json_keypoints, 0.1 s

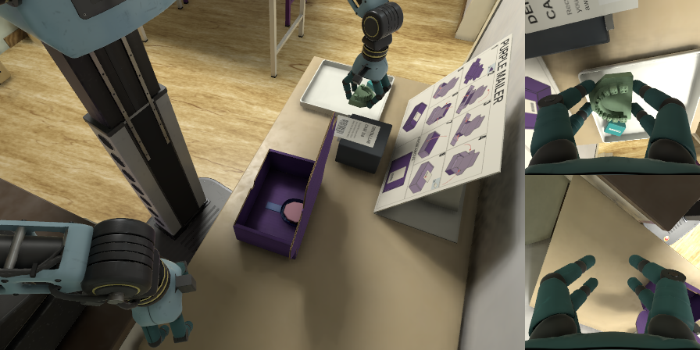R 419 -307 982, 0 0 -100, -70 71 0, 44, tips 19 -30 131, 19 30 131, -19 30 131, -19 -30 131. L 410 410 879, 1 0 -100, -100 0 -1, 45, tips 19 31 131, 19 -31 131, -19 -35 131, -19 33 131. Base. Camera 626 -309 1535, -36 43 -83, 80 59 -5
{"right": {"points": [419.5, -307.1, 1102.0, 441.9, -330.1, 982.1, 397.0, -284.9, 982.0], "thumb": [18.7, -30.2, 130.6], "index": [18.6, 29.7, 130.9], "middle": [-18.6, 30.4, 130.9], "ring": [-18.6, -29.9, 130.7]}, "left": {"points": [408.8, 409.2, 999.2, 376.9, 409.7, 879.0, 442.2, 409.8, 879.4], "thumb": [18.9, 30.9, 130.6], "index": [18.6, -30.7, 130.6], "middle": [-18.6, -35.5, 131.1], "ring": [-18.6, 33.2, 130.9]}, "base": [0.0, 0.0, 0.000]}

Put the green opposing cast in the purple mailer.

{"right": {"points": [419.7, -307.4, 1101.9, 442.1, -330.4, 982.0, 397.2, -285.2, 981.9], "index": [18.6, 30.3, 130.8], "middle": [-18.6, 30.3, 131.0], "ring": [-18.6, -29.3, 130.2]}, "left": {"points": [392.1, 372.2, 1029.7, 368.8, 382.8, 909.7, 414.9, 361.9, 909.6], "thumb": [18.9, 18.2, 128.1], "index": [18.6, -12.7, 126.1], "middle": [-18.6, -14.4, 126.3], "ring": [-18.6, 12.9, 126.2]}}
